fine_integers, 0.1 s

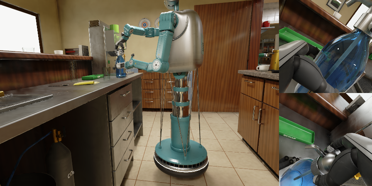R 535 69 1118, 0 1 -100, 98 -18 0, 43, tips 13 16 124, 22 74 126, 4 74 125. L 533 74 992, 54 -80 -25, -83 -56 0, 96, tips 15 11 123, 21 -101 126, 4 -100 126. Base. Camera -274 1358 1026, 43 -89 -18, -90 -43 -4
53533,6929,111838,-24114,-20070,-70,4298,1255,1605,12420,2181,7432,12557,412,7375,12537,53310,7429,99154,18690,-9898,14440,9600,1452,1143,12322,2084,-10099,12563,391,-9979,12567,0,0,0

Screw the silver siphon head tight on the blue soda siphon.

53533,6939,111834,-24121,-20060,-71,5972,1460,879,12421,2081,8418,12558,413,8326,12537,53336,7463,99145,18695,-9890,14443,9600,1502,1327,12228,2080,-10172,12590,392,-10300,12568,-18,14,0
